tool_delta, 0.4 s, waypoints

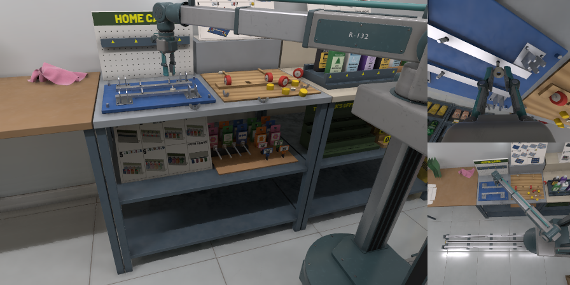R -184 318 1179, 1 100 0, 69 0 72, 21. Base. Camera 1202, 1 49 87, 100 -1 0

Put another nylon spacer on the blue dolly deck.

R502498506500500500479
